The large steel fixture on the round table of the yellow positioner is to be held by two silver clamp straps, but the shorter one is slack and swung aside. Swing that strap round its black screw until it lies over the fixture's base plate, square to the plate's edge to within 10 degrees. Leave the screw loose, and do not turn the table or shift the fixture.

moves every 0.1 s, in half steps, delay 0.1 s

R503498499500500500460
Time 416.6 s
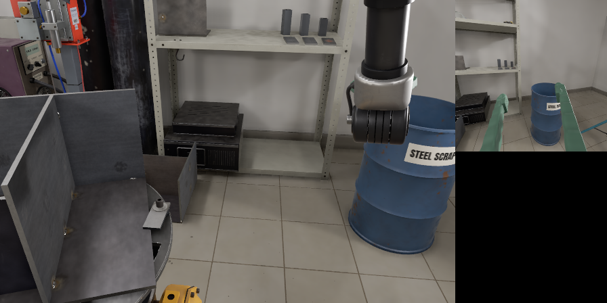C529 R580559438539507592591479463096e552470361

R493504496496496498460
R479510494491488496460
R464518491487482491460
R453524488481476488460
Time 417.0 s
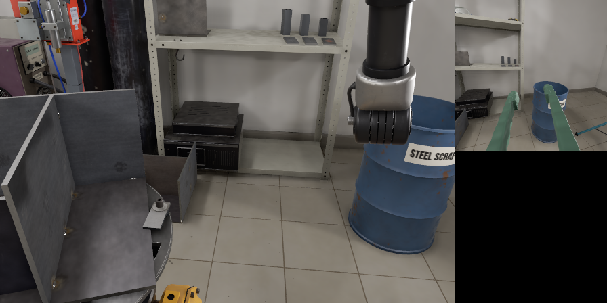C529 R577561437534510594592475470048e552470360

R447528485479472489462
R446528482476472490500
R446528482476470490500
R445528484478470491500
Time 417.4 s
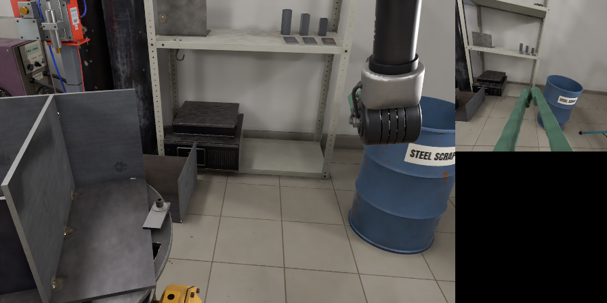C529 R565567434516524596593464493000e553467358

R448530483477472493500
R448530483476470495500
R448528483478470496500
R448528483478470496500
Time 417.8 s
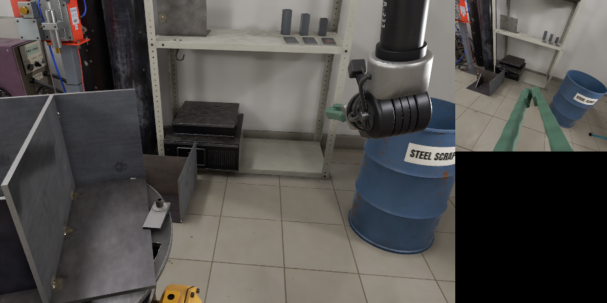C529 R552574430496539592589460521000e555462358

R448528483477470497500
R449528481476468499500
R447530480478468500500
R447530480478468500500
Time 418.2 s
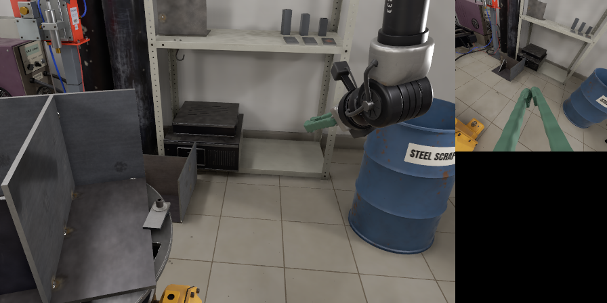C529 R540580426478554581581464546000e558458362

R447530480477468502500
R449528481479468503500
R449528481480468504500
R447530480479466505500
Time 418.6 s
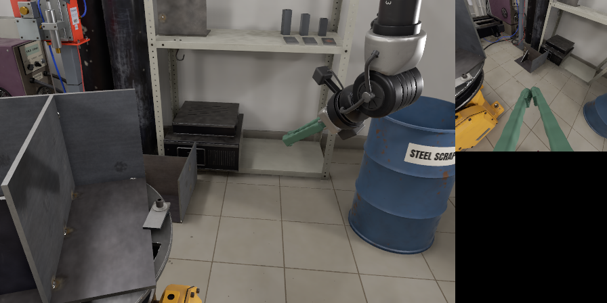C529 R528587422460565565568473569000e561457371

R457526483482470504500
R466520488487476504500e512524562
R472518488488480505500e525530584
R472518488488480505500e548542622
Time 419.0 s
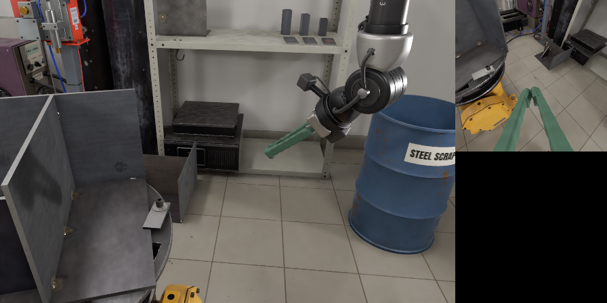C529 R518593418447570548553483583000e565459384

R472518488488480505500e573560650
R471514490490480506500e587580653
R470514489490478506500e590600639
R464516487488474510500e600630630
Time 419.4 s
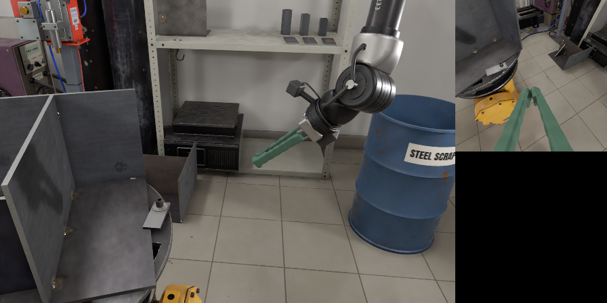C529 R511597415440572535540490591000e581469413

R456520485487468512500e607658616
R452524485487466512500e594664585
R448526483488464514500e560650546
R448528479490462515500e530624521
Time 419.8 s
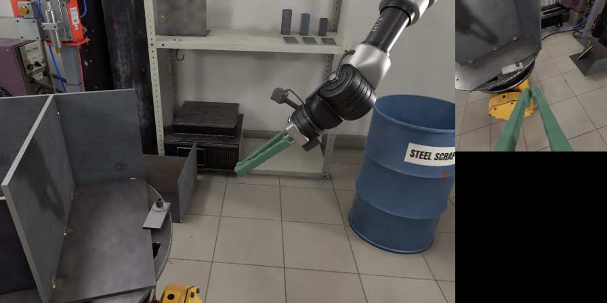C529 R501602412430570515519499598000e605496437

R451530478493462514500
R453524479496464513500
R454532475498462513500e470576483
R453532477499464511500e456566476
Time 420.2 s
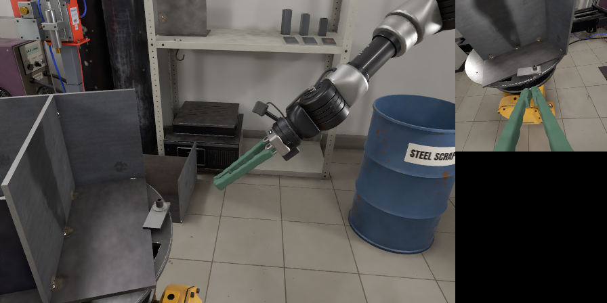C529 R489608408423564492492503600000e610515440

R456528480499468511500
R465528480500472509500
R476516486503480508500
R487508491503488504500
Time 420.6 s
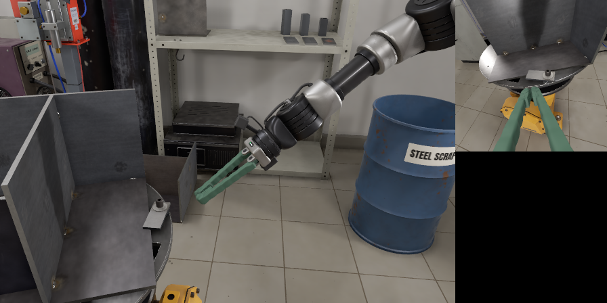C529 R480614404423558474469501595000e605524437

hold
hold
hold
hold
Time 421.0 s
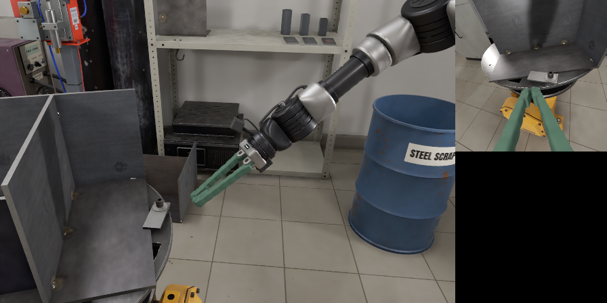C529 R478615403424558472465500594000e602525436

hold
hold
R505498498
hold
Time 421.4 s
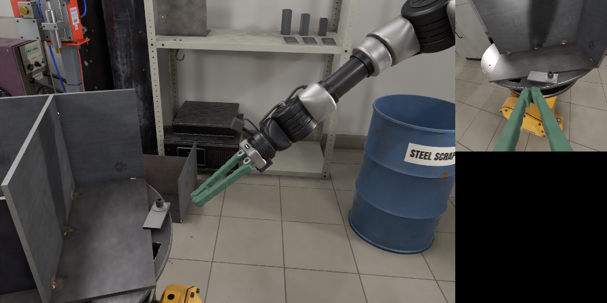C529 R479615403424558472466500594000e602525436

hold
R499502497
R485520495499500502500
R467538490
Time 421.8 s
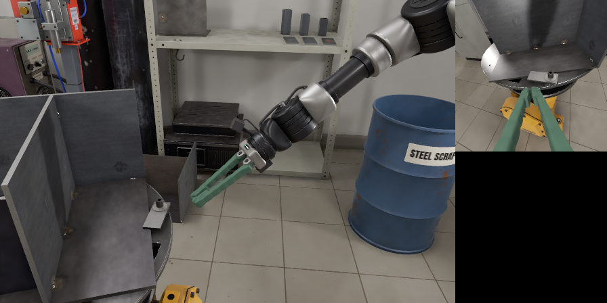C529 R478616403423558472466500594000e602525435

R457544488e421540447
R453538488e413534441
R458522490501500503500e423522444
R469510491e431514450
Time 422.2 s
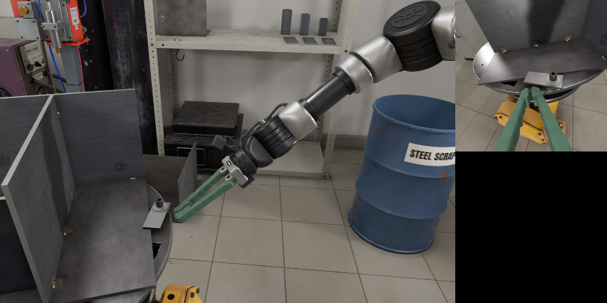C529 R467625401423557471465501594000e590533427

R473502496e438506454
R478502496e440506454
R479498496e443502454
R476500499e443502449
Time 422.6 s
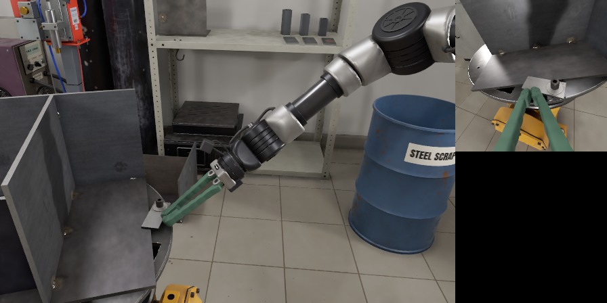C529 R461625400423557471464500593000e583533422

R477500502499502502500e443508449
R480498504e450510453
R489494499e459506462
R494488490e467502468
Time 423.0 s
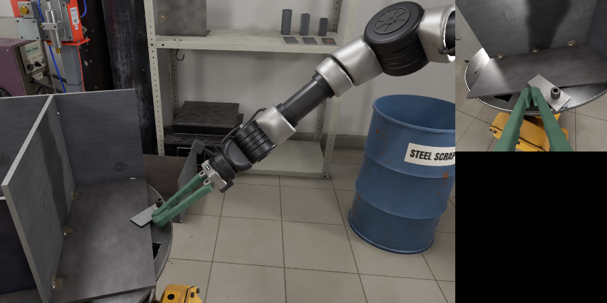C529 R457625399422556470465501594000e579532419

R493488479e463508466
R489492468e462510461
R488498470
R489502477
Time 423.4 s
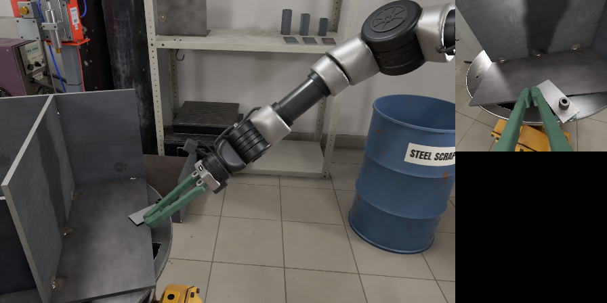C529 R453623395422556471465500594000e577532418

R496506491
R500510500
R502508505
R499504511
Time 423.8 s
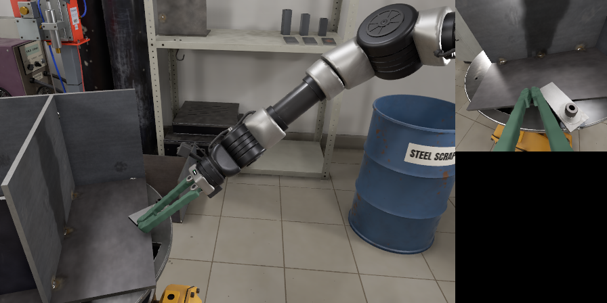C529 R451625393422556471465500594000e574533415

R496502513
R492502516
R492502521
R492504521
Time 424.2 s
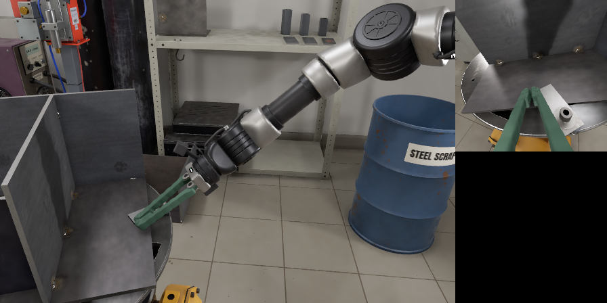C529 R448624396422555470464501593000e571532412

R494504521
R496504521
R501504516
R504502513
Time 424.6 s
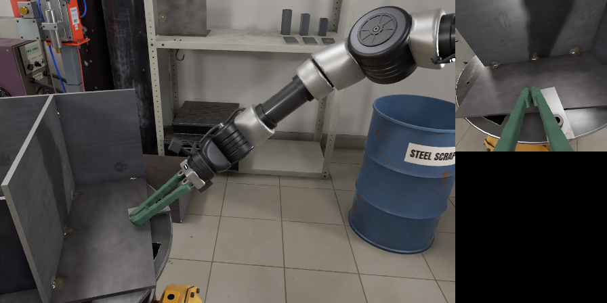C529 R445624399422555470464501593000e568533407

hold
hold
hold
R517492497
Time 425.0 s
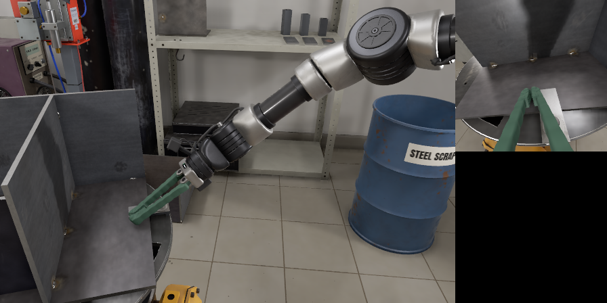C529 R445624400422555470465501594000e567533407

R525478490
R533454487
R544438493500502500540
R556430504500500500540
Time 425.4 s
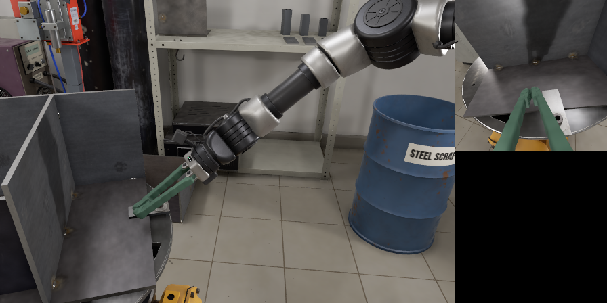C529 R450615398422556472466500594000e574524417

R571428511498498499540
R580434515499500497540
R583442517499500497540
R573456514499498497540
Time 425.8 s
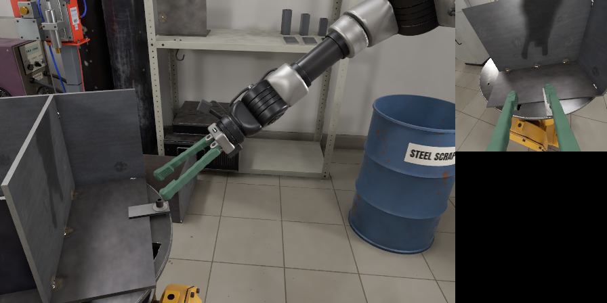C529 R463602401422557473466499594063e587515428

R555472510
R530486502
R514496498
hold
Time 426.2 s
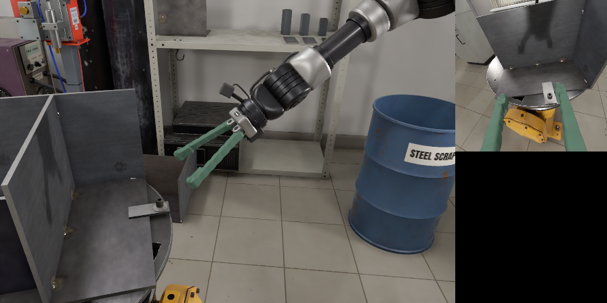C529 R473596403423557472465499594096e598509435

hold
hold
hold
hold
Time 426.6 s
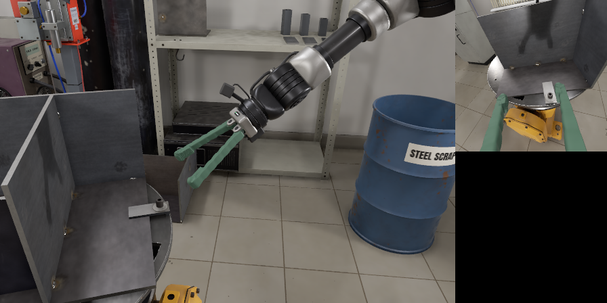C529 R473596403423557472465500594096e598508435

hold
hold
hold
hold
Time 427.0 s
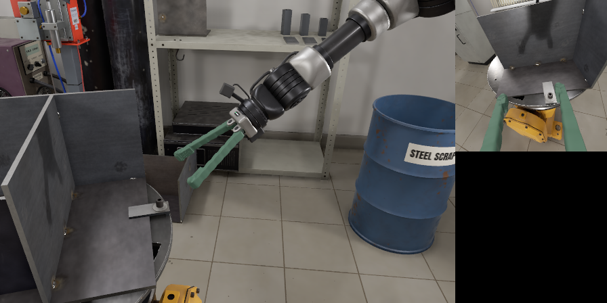C529 R473596403423557472465500594096e597508435

hold
hold
hold
hold
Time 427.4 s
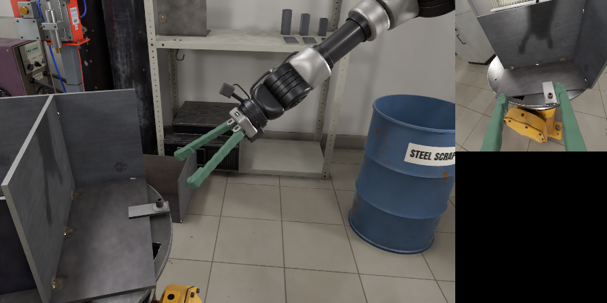C529 R473596403423557472465500594096e597508435

hold
hold
hold
hold
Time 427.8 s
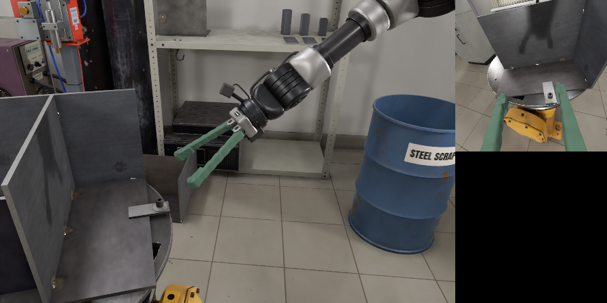C529 R473596403423557472465500594096e597508435

done
